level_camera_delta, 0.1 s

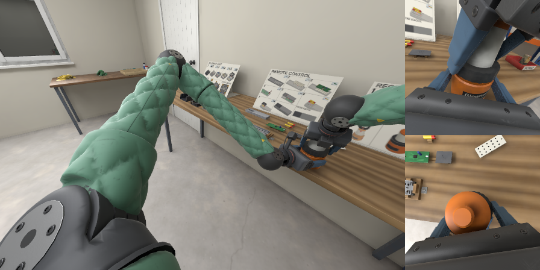R 440 344 441, 25 89 38, 83 0 -55, 83. L 438 383 442, 95 16 27, 27 0 -96, 83. Base. Camera 425, 0 54 84, 100 1 0

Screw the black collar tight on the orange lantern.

R498500502500551501490 L500501501500500501490 B500500500
